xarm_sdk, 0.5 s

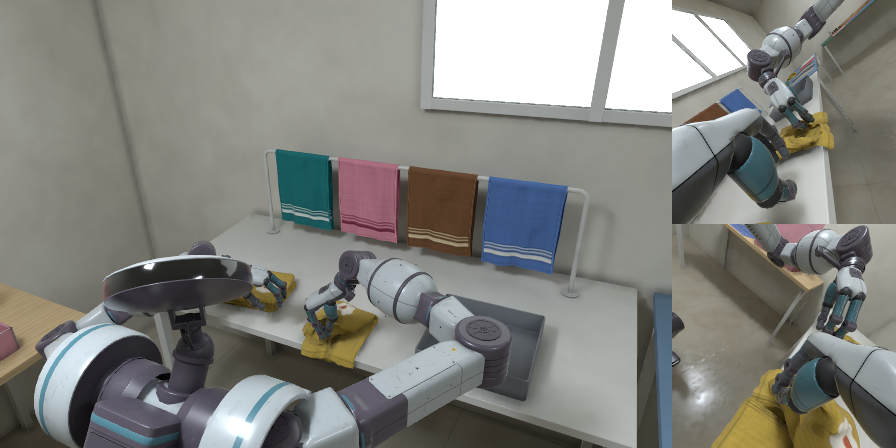R 688 17 857, 1 -6 -100, -18 98 -6, 0, tips 21 51 153, 35 58 153, 5 65 155. L 692 206 906, 26 -25 -93, -32 89 -33, 40, tips 21 -27 153, 30 -88 154, 6 -88 154. Base. Camera -375 -598 1816, 79 42 -44, 45 -89 -4
right.set_servo_cartesian([688.4, 17.0, 857.4, -176.7, -0.2, -169.6])
right.set_gripper_position(0)
right.move_thumb(21.4, 51.3, 153.0)
right.move_index(34.7, 58.3, 153.4)
right.move_middle(5.3, 64.9, 155.5)
left.set_servo_cartesian([692.1, 206.2, 905.6, -160.6, 8.7, -157.3])
left.set_gripper_position(287)
left.move_thumb(21.4, -27.4, 152.9)
left.move_index(29.6, -87.9, 154.3)
left.move_middle(5.8, -88.0, 154.1)
base.move(0.0, 0.0, 0.0)

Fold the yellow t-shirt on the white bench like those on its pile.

right.set_servo_cartesian([683.8, -3.0, 871.3, -188.7, 1.7, -172.4])
right.move_thumb(24.4, 76.5, 142.6)
right.move_index(28.9, 45.4, 146.8)
right.move_middle(6.7, 53.5, 149.5)
left.set_servo_cartesian([692.0, 205.9, 905.7, -160.6, 8.7, -157.3])
left.move_thumb(21.2, -27.0, 152.9)
left.move_index(30.0, -88.1, 154.4)
left.move_middle(5.8, -88.7, 154.2)
base.move(-0.2, 0.0, 0.0)
